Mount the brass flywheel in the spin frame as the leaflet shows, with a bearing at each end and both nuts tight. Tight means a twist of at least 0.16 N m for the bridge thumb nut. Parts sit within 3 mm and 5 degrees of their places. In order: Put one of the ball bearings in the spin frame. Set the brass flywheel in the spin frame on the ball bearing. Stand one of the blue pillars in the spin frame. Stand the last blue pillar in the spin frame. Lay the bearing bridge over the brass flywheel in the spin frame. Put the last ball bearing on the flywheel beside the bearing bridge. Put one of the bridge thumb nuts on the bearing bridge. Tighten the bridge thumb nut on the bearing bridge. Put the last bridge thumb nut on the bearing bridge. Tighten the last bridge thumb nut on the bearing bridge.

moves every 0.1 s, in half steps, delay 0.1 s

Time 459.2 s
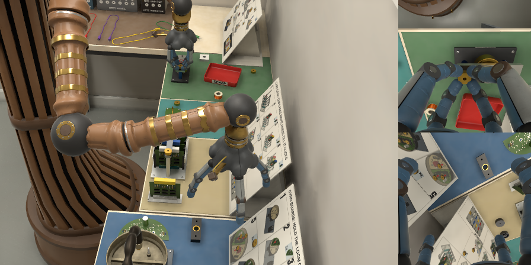C543 R531743456500600500480500598196t500390679i609500679m500609679r391500679e429694454 L493776658500600501441499581019t500519678i519501679m500481678r481500680e443685747

L498498500498606500500i488500494m500509496
L498498500498608500500e565418496
L498498500500608500500
L498498500500606500500
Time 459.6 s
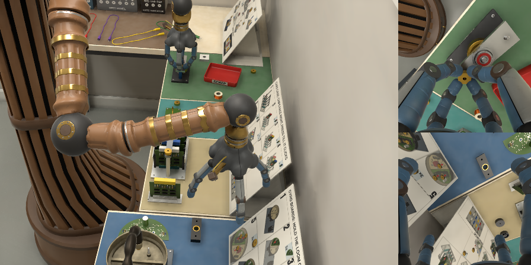C543 R531743456500600500480500598196t500390679i609500679m500609679r391500679e429694454 L493776658500600500530500595019t500519678i519501679m501481678r482500679e461663747

L498498502500606502500
L498498502498606502500
L498498500498606500500
L498498502500608500500
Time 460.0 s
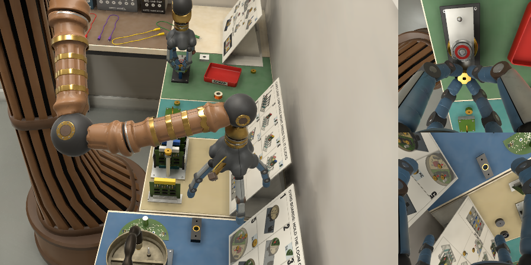C543 R531743456500600500480500598196t500390679i609500679m500609679r391500679e429694454 L493776658500600500590500544019t500519678i520501679m501481678r482500679e472648742

L498498502500608500500m498509495r513501493e554430455
L498498502500606500500
L498496502500606500500
L498496502500608500500t500494497i489500494m499508496r510500494
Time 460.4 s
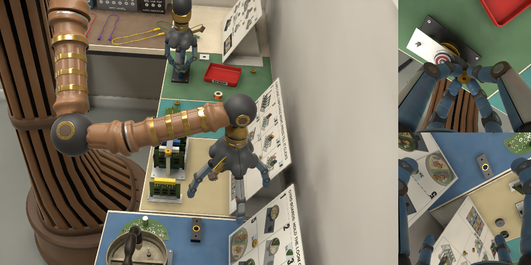C543 R531743456500600500480500598196t500390679i609500679m500609679r391500679e429694454 L493776658500600500593500464019t500519678i519501679m500481678r482500679e483633732

L498498502500608500500t500498499i496500498m500503499r504500498
L498496502500602500500t500501500i501500500m501500500r499500500
L498496500500564500500m500499500r499500500
L498498502500522502500t500502500i502501500m500498500r499500500
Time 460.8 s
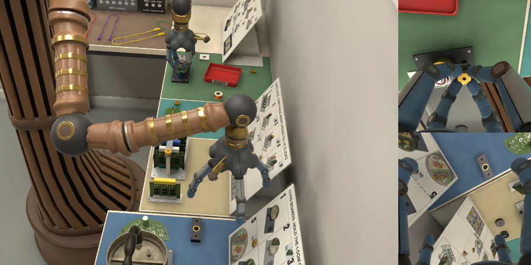C543 R531743456500600500480500598196t500390679i609500679m500609679r391500679e429694454 L493776658500600500541500409021t500520678i521500679m500479679r480500680e491622720

Lt500503500i502501500m500498499r498500500
Lt500503500i503500500m501498499r497500500
Lt500501500
Lt500501500m500499500r497500499
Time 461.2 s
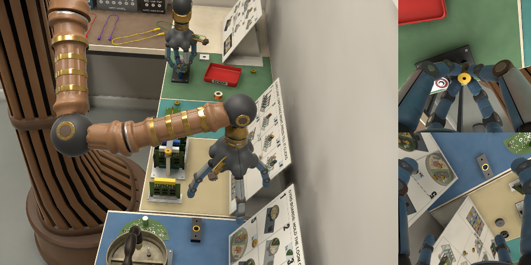C543 R531743456500600500480500598196t500390679i609500679m500609679r391500679e429694454 L493776658499600500538500407026t500523678i523501679m500477678r478500680e492621719

L498498500500480498500i501499499
L498500500500436498500
L496500502498404500500t500501500
L498500504498394500500
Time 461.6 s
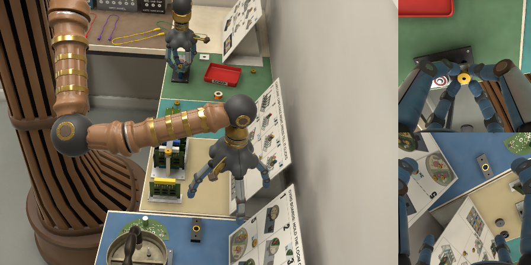C543 R531743456500600500480500598196t500390679i609500679m500609679r391500679e429694454 L493776657500600500557500418027t500523678i524500679m500476678r476500679e489625724

L498500504500394500500e460562549
L498500500500394500500
L498500500500392500500
L498500500500392500500
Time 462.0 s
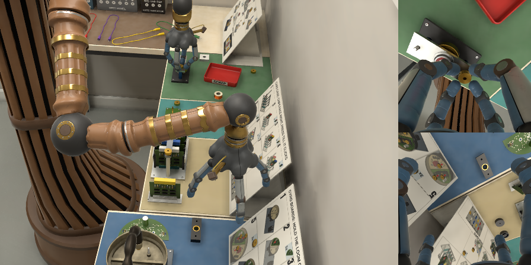C543 R531743456500600500480500598196t500390679i609500679m500609679r391500679e429694454 L493776658500600499599500486028t500524678i524500679m500476678r475500679e479638737

L498500502502394500500
L496500502502394500500
L496500502500394498500
L498500500500394498500e448570517
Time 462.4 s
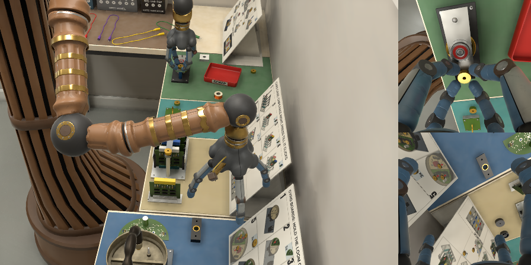C543 R531743456500600500480500598196t500390679i609500679m500609679r391500679e429694454 L493776658499600500571501571028t500524678i524500679m500476678r475500679e463658747

L498500500500394500500
L498500500500394500500
L498500502500392500500
L498500502502392500500
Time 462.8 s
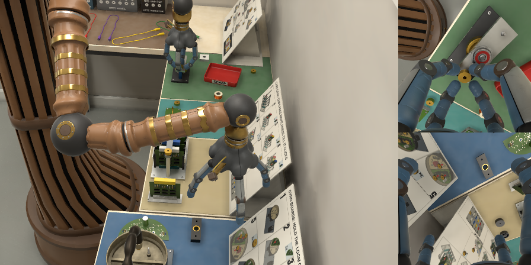C543 R531743456500600500480500598196t500390679i609500679m500609679r391500679e429694454 L493776658500600499496501600028t500524678i525500679m500476678r475500679e450675749

L496500500502394500500
L498500500502394500500e445576483
L498500502500394498500
L498500502500394498500
